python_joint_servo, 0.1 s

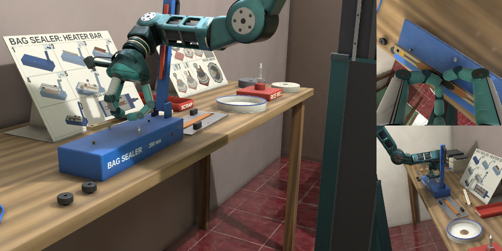R joints 59 19 74 58 -96 90, 401 -266 88, 25 18 -95, -77 -56 -30, 11, tips 0 -6 129, 15 9 136, -15 9 135. Torso joints 807. Base. Camera 676 640 326, -42 -87 -26, -90 44 0
arm.servo_j([1.027, 0.323, 1.296, 1.009, -1.667, 1.566])
arm.gripper.move(0.011)
arm.move_thumb(0.000, -0.006, 0.129)
arm.move_index(0.015, 0.009, 0.136)
arm.move_middle(-0.015, 0.009, 0.135)
torso.move(0.807)
base.move(0.000, 0.000, 0.000)

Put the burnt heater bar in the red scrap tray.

arm.servo_j([1.036, 0.259, 1.458, 0.996, -1.671, 1.682])
arm.gripper.move(0.000)
arm.move_index(-0.001, -0.001, 0.122)
arm.move_middle(0.001, -0.001, 0.122)
